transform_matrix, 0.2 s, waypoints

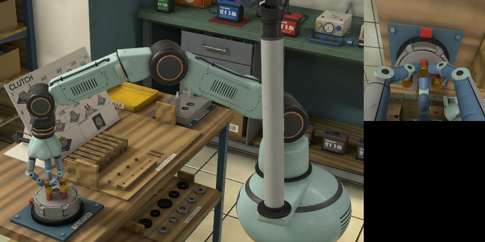R 519 398 108, 1 0 -100, -40 -91 0, 15, tips 0 -16 145, 11 8 145, -15 7 145. Base. Camera -476 1502 1049, 41 -79 -46, -88 -47 3
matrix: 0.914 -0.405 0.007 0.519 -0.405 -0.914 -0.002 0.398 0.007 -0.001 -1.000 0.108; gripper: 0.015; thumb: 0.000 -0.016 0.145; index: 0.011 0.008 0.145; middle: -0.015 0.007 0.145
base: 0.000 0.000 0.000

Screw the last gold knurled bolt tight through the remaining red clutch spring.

matrix: 0.922 -0.388 0.007 0.518 -0.388 -0.922 -0.002 0.398 0.007 -0.001 -1.000 0.108; gripper: 0.019; thumb: 0.000 -0.019 0.145; index: 0.014 0.009 0.145; middle: -0.017 0.009 0.145
